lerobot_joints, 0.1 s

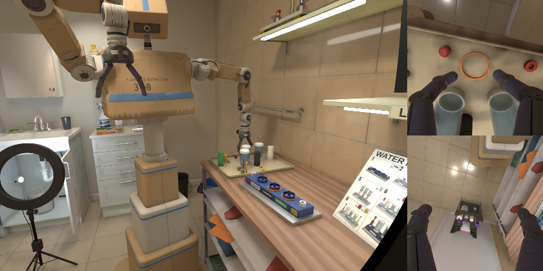R joints 134 28 -95 120 -83 41 93, 293 -187 1272, 0 0 -100, 0 100 0, 126, tips 0 -74 146, 0 74 147. L joints 40 91 -137 86 7 5 0, -4 625 849, 0 0 -100, 0 100 0, 53, tips 0 35 146, 0 -35 147. Torso joints 661. Base. Camera 1074 -341 1286, -84 50 -22, 52 86 -2
{"right_j1.pos": 133.5, "right_j2.pos": 27.7, "right_j3.pos": -95.0, "right_j4.pos": 120.1, "right_j5.pos": -83.5, "right_j6.pos": 40.9, "right_j7.pos": 93.2, "right_grip.pos": 100, "right_thumb_x.pos": 0.0, "right_thumb_y.pos": -74.4, "right_thumb_z.pos": 146.1, "right_index_x.pos": 0.0, "right_index_y.pos": 73.6, "right_index_z.pos": 146.7, "left_j1.pos": 40.2, "left_j2.pos": 90.9, "left_j3.pos": -136.5, "left_j4.pos": 85.6, "left_j5.pos": 6.8, "left_j6.pos": 4.9, "left_j7.pos": -0.2, "left_grip.pos": 42, "left_thumb_x.pos": 0.0, "left_thumb_y.pos": 35.4, "left_thumb_z.pos": 146.4, "left_index_x.pos": 0.0, "left_index_y.pos": -34.5, "left_index_z.pos": 146.8, "t1.pos": 661.1, "forward.pos": 0.0, "left.pos": 0.0, "turn_left.pos": 0.0}

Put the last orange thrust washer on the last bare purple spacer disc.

{"right_j1.pos": 133.5, "right_j2.pos": 27.7, "right_j3.pos": -95.0, "right_j4.pos": 120.0, "right_j5.pos": -83.5, "right_j6.pos": 40.9, "right_j7.pos": 93.1, "right_grip.pos": 100, "right_thumb_x.pos": 0.0, "right_thumb_y.pos": -74.4, "right_thumb_z.pos": 146.1, "right_index_x.pos": 0.0, "right_index_y.pos": 73.6, "right_index_z.pos": 146.8, "left_j1.pos": 39.2, "left_j2.pos": 88.4, "left_j3.pos": -137.3, "left_j4.pos": 83.3, "left_j5.pos": 8.1, "left_j6.pos": 5.4, "left_j7.pos": 1.8, "left_grip.pos": 42, "left_thumb_x.pos": 0.0, "left_thumb_y.pos": 34.8, "left_thumb_z.pos": 146.7, "left_index_x.pos": 0.0, "left_index_y.pos": -34.9, "left_index_z.pos": 146.8, "t1.pos": 661.1, "forward.pos": -0.2, "left.pos": 0.0, "turn_left.pos": 0.0}
